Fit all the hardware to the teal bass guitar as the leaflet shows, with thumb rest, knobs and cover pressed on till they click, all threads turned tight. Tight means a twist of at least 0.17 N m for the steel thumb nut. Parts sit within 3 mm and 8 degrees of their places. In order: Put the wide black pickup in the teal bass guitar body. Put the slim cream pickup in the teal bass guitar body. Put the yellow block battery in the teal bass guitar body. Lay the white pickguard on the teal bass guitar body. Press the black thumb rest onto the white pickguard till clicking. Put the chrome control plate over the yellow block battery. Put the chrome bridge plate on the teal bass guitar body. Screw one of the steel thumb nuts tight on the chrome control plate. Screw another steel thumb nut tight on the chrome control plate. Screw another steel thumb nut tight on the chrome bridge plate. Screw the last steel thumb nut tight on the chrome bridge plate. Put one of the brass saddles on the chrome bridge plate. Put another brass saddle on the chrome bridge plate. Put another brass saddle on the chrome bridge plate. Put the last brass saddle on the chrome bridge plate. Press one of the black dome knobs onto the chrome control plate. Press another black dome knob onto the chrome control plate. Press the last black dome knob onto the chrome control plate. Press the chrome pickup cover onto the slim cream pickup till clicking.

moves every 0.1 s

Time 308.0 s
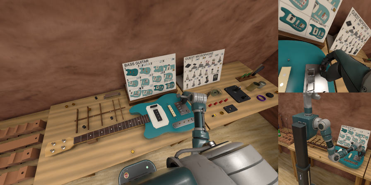C553 R588671358499600500531501595016t515531624i524561625m506563625r490543556l478542551e565633255 E483553

R499500499499556499500e443509525
R499500498499556499500e471500528
R500501498499556499500e497493531
R501501498499557499500e507489537
R501500498499557499500e496486546
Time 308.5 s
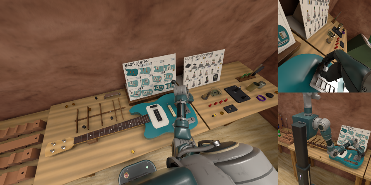C553 R589671358499600500598501522016t516530624i524561625m506562625r490543556l478542551e552633270 E483553

R501500498499557499500
R500500498499557499500
R500500498499556500500
R500500498499555500500t502513496i499495498m500495498
R500500498499549500500t501504499i500498499m500498499
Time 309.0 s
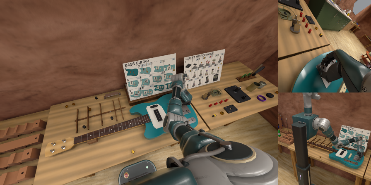C553 R590672357500600501569501428016t515530624i524560625m506562625r490543556l478542551e545620296 E483553

R499500498499536500500t501500500i500501500m500501500
R499500498500507500500t501499500i500502500m500501500
R500499498500478500500t501498500i500502500m500502500
R499499498500457499500t500498500i500503500m500502500
R499499498501447500500t500498500
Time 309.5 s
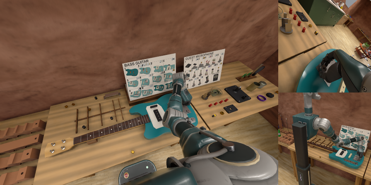C553 R590672357499600500565500424021t516527624i524562625m507564625r490543556l478542551e544620295 E483553

R499499498501443500500
R500498499501443500500i500502500m500502500r500499501l500499501e522525446
R500499499501443500500t499500500i500502500r500498504l500500503
R500500499501442500500t499501500i500502501r500499504l500499504e540511449
R499499499501442500500r500498504l501497504
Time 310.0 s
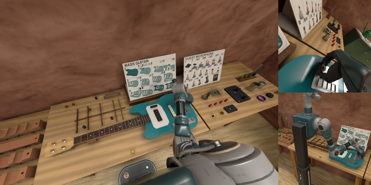C553 R590672358500600499596500529026t515526624i524566625m507567625r490541559l478542554e556633267 E483553

R499498499501443501500i499501500r500499505l501497504
R500498499501443501500l500500503e560484466
R501499500502443501500r500501503l500500503
R501499500502446501500r500500502
R501498500502449501500
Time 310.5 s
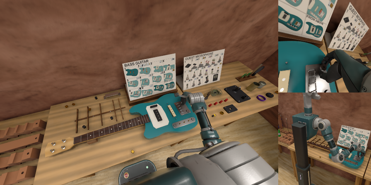C553 R588672358501600499531501595026t515526624i523567625m507567625r490540565l478539559e586624252 E483553

R501497500501452501500r500500501
R502497500501455501500e537464517
R503498500501457501500
R502498501501456501500
R501498501500454501500
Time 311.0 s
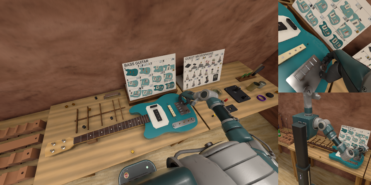C553 R587672358501600499447501585026t515526624i523567625m507567625r490540566l478539559e603607260 E483553

R500498501500451501500
R500498500501446500500i500501500
R500498500501448500500t500505500i500496500m500495500
R499498500501455500500i500496500
R499498499500479500500t500505500m500495500
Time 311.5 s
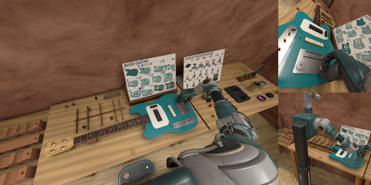C553 R588672358500600500400500502020t515529625i523565625m507564625r490540566l478539559e595602285 E483553

R500498497499511500500t500501500i500501500m499500500
R500498496499537500500t500507498i500498499m500498499r500500499
R501499497500551500500t502513496i499495499m500495498r500500497l501500497
R501498498500556499500t502517494i499492498m500491496
R499498499500554500500t503515495r500500497e506513453
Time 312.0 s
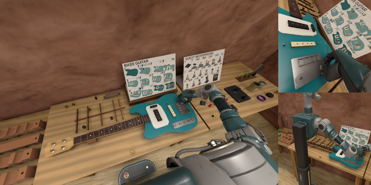C553 R588672358500600499419501559017t514532624i524564625m506564625r490540563l479539557e602605268 E483553

R498498499501551500500t503513496r500500497l501501498e486528459
R499498499501550500500l501501498e475534466
R499498499500550500500r500500497l500500498
R499498499500551499500r500500497l500500498e461533485
R499498500500552499500
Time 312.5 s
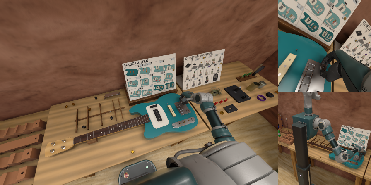C553 R588672358499600499489501599017t515532624i524564625m506563625r491540560l479540554e590621252 E483553

R499498500500555499500r500501498l500501498
R500498500500557499500
R500498500499558499500
R500499500499559499500r499501499l500501499e445510539
R500499499499559498500e459500544
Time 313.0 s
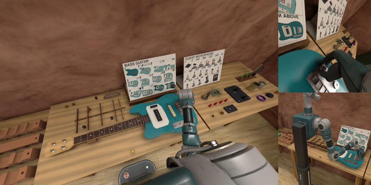C553 R589672358498600500585502552016t515532624i524563625m506563625r490541557l479541552e559634262 E483553

R501498499499559498500e475491548
R502498499499559499500r500501499
R502498499499558499500
R501498499499558499500t502516495m500494498r500501499
R501498499499558499500t502515496i499496499m500495498
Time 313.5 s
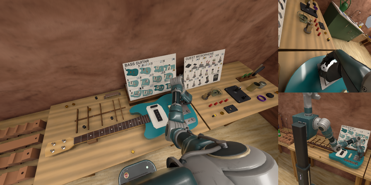C553 R590672357499600500591501460016t515530624i524562625m506562624r490542556l478542551e546625289 E483553

R500498498499552499500t501507498i500498499m500498499
R500499498499544499500t501500500i500501500m500500499
R500500498499529499500t501499500i500501500m500501500
R500503498t501498500i500502500m500501500
R500503498t501498500i500502500m500502500
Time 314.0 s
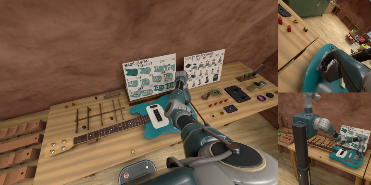C553 R590673357500600499538499408021t514528624i524563624m506563624r490543556l478542551e547612305 E483553

R499502498
Rt501500500i500504501
hold
Ri500505501m500502500
R499500498501489501500
R499498498501474501500i500506502
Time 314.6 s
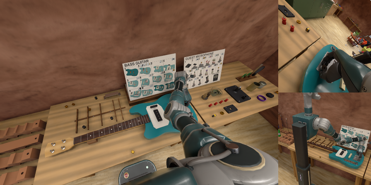C553 R590673357500600500548500412024t515526624i523565624m506566624r490543556l478542551e546613304 E483553

R499498498501459500500m500500501
R500499499501448500500i501503501m500499500
R499499499501443500500i501500500
R499499498500442500500i501499500e519528445
R499499498501442500500i500496499e533521444
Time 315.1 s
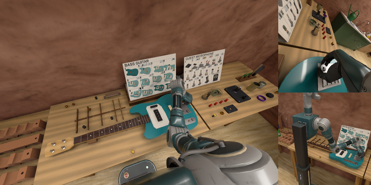C553 R590672357500600499600500490025t515526624i524568626m506565624r490543556l478542551e548629280 E483553

R500499499501442500500i499497500m500501501r500498503l500499501
R499499499501442500500i499498500
R499499500502442500500r500499502l500500501e551497456
R499499500502441501500r500500501l500500502
R500499499501442501500
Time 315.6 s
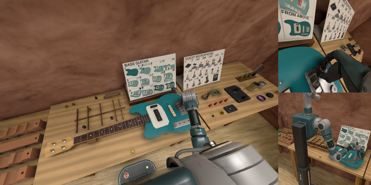C553 R589672358500600499556501583024t515526624i523565625m506566625r490541559l478541553e572631256 E483553

R500499499501445501500i501500500
R499498499502447501500i501500499
R499498499502450501500l501500500
R500498500501454501500i500500499
R501498500501457501500e526470521
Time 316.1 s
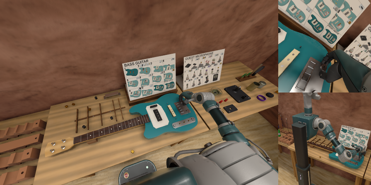C553 R587672358501600499467501594025t515527624i524566624m506566625r490541559l478541554e600611255 E483553

R501498500501457501500
R500498500501456501500i499499501
R500499500501455501500
R499499500501450500500m500500499
R499499500501446500500t499503500i500498500m500497500r500499507l500498506
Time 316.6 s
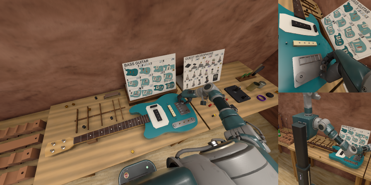C553 R588672358500600500407500536024t516527624i523566626m506566625r490541559l479541554e601605272 E483553

R500499500500451500500t499504500i500495500m500496500
R500499499500465500500t499504500
R500499498500495500500t499499500i500499500m500500501
R500499497500524500500t500506498i500497498m500498499r500501499l501500499
R501500497500545499500t501513496i499494498m500495498r500500497l501500497
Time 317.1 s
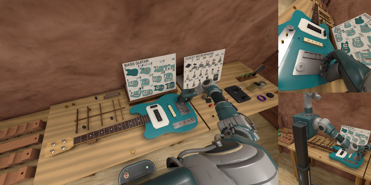C553 R588672358500600500403500522018t515530624i524563625m506564625r490540565l479539559e597603281 E483553

R501499498500554499500t502515496i499492498m500493497
R500498499500555500500t502515496i498492498m499492497r500500497l501500497
R499499499500552501500t502513496i498491497m499491496r500500497l501501497e497519457
R499499499500550500500r500500497e480531463
R499498499500548499500m500492497r500500497l500500498e474531471
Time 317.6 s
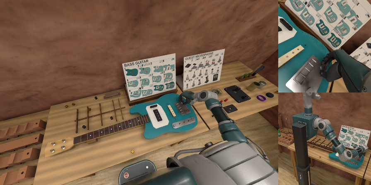C553 R588672358500600499462501593016t515532624i524563625m506563625r490540560l479540554e599612257 E483553

R499499499500548499500t503513496r500500497l500500498
R499499500500550500500e458534489
R500499500500552500500
R500499499499554499500m500493497r499501499l500501499
R500499499499556499500
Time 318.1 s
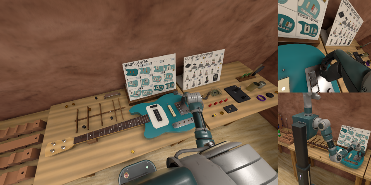C553 R589672358499600500554501584016t516532624i524563625m506562625r490540558l479540552e575629253 E483553

R500499500499558499500
R500499499498558498500m500495498r500501499l500501499e451506542
R500499499498558499500t501515496e465496547
R501499499499558499500e478488550
R501499499499558499500t501515495r500501499
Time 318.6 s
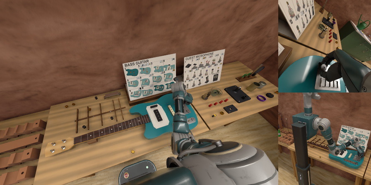C553 R590672358499600501600501492016t516531624i524562625m506562625r490541557l478541551e552632273 E483553

R501499498498557499500
R501499498498557499500
R501499498499556499500t501511497i499496499m500497499r500501500
R500499498500549499500t501504500i500499500m500499500r499500500
R500499498500534500500t501500500i500501500m500501500r500499500
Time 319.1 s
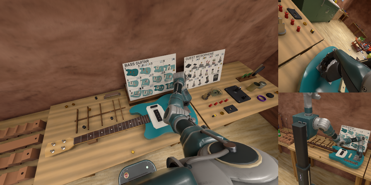C553 R590673357500600500549500413018t514529624i524562625m506562625r490542556l478541551e545616300 E483553

R500499498500504500500t501499500i500502500m500501500r500499500
R500499498500475500500t501499500i500503500m500502500
R500499498501455500500t501499500i500503500m500503500
R499499498501446500500
R499500498500442500500t500500499
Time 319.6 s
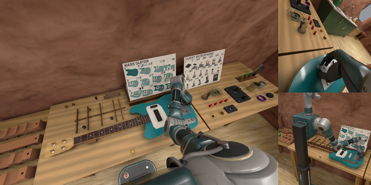C553 R590672357500600500590500457025t515526625i524565625m506566625r490541556l478541551e545625289 E483553

R499500499500441500500e526525445
R500499499501441500500
R499499499501442501500e543510448
R498499499501442501500
R498499500502441501500
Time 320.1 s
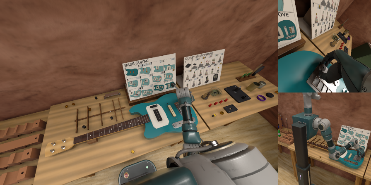C553 R590672358500600499587501550025t515526624i524566625m506566625r490541556l478541551e563633262 E483553

R498499500502441501500r500500501l500499501e560482466
R499499500502442501500
R499498500502445501500r500500501l500500501
R499498499502448501500
R499498499501452501500
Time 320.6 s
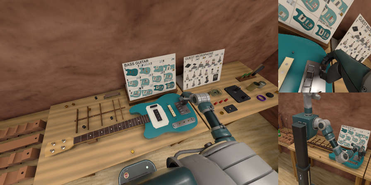C553 R588672358501600499493501600024t515527624i524566625m506566625r490541558l478541552e594617252 E483553

R500498500501456501500e534464518
R500498500501457501500
R499498500501456501500
R499499499501456501500r500500501
R499499499501452501500
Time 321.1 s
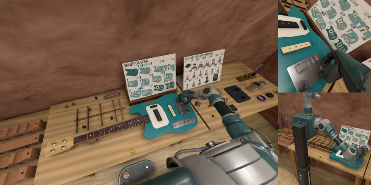C553 R588672358501600499428501570024t515527624i524566625m506566625r490541558l478541552e603605264 E483553

R499499499501447500500
R499499500501447500500t499503501i500497501m501496501r500499508l501498507
R499499500500454500500i500501500m501496500
R499499499500468500500t499503500m500495500
R500499498500485500500t499505500i500502500m500501500
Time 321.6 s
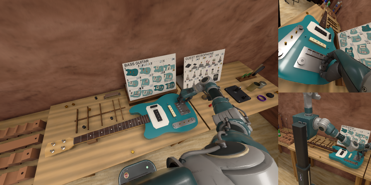C553 R589672358500600500400500492021t515529625i524567625m506563626r490540566l479539559e594601288 E483553

R500499497t500506499i500496500m500497499
Rt501511497i499492499m500494498r500500497l500500498
Rt501506498i499494499m500494498l501500497
R499499498499509499500t502509497m500493497r500500497
R499499498499523500500t502511496i499495498m500493497r500500497l501501497
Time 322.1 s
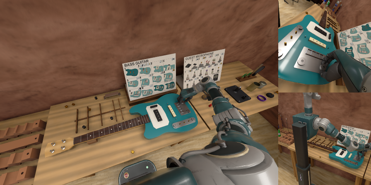C553 R589672358500600500400500495019t514530624i524564625m506563625r490540563l479539557e594601288 E483553

R500499497500538500500t503514496i499495498r500500497
R500499497500551500500t503515496i499494499m500492497r500500497l500500498
R500499497500556500500t503516495i499493498r500500497l500500498
R499499498500554500500m499491496l500500498e510509453
R498499498500551500500m499490496r500501497l500501498e491524459
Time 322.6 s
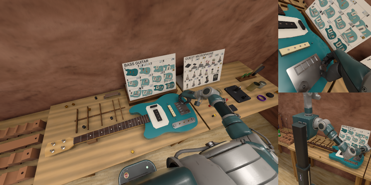C553 R588672358500600499431501572017t515531624i524564625m506563625r490540559l479540553e603606264 E483553

R499499498500549500500e480530466
R499499499500548500500e474530474
R498499499500549499500r499501499l500501499
R498499499500551499500e452537492
R499499500500553499500
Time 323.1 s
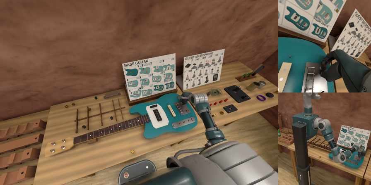C553 R588672358500600499523501597017t515531624i524564625m506562625r490542556l478541551e587623252 E483553

R499499500500556499500t503515495m500492497r500502499
R499499500499558499500
R500499500499559499500
R500499500499559499500e454503544
R500499500499559499500e466494549
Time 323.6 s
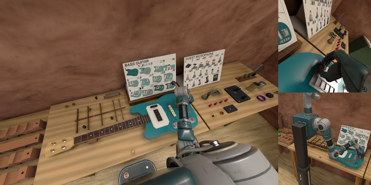C553 R590672358499600500596501527017t515530624i524563625m506562625r490543556l478541551e557633265 E483553

R500500499499558499500e479486552
R501499499499558499500
R501499499499559499500
R501499499499559499500
R500499499499554499500t503509498i499498500m500497499
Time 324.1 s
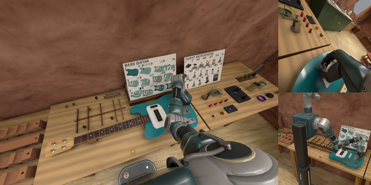C553 R590673357499600500570501429017t513530624i524561624m506561625r490543556l478541551e546622293 E483553

R500499498499546499500t501500500i500501500m500499500
Rt501499500m500501500
R500499498500493500500t501499500i500503500m500501500
R500499498500466500500t501499500i500503500m500503500
R499499498501451500500t501499500m500502500
